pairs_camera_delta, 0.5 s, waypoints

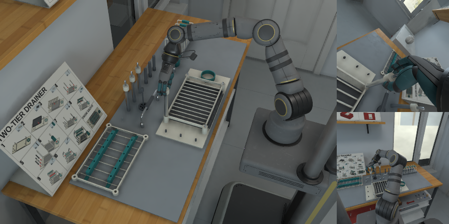R -9 -84 1348, -1 66 75, -48 65 -58, 26, tips 13 20 104, 20 59 105, 5 58 105. Base. Camera 1141, 0 -67 -74

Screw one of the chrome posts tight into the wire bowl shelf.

position x=+1 y=+0 z=+2 rotation rx=-0.7 ry=-12.7 rz=-14.8 grip=-5 thumb thumb_x=+0 thumb_y=-1 thumb_z=+0 index index_x=+0 index_y=-8 index_z=+0 middle middle_x=+0 middle_y=-3 middle_z=+0
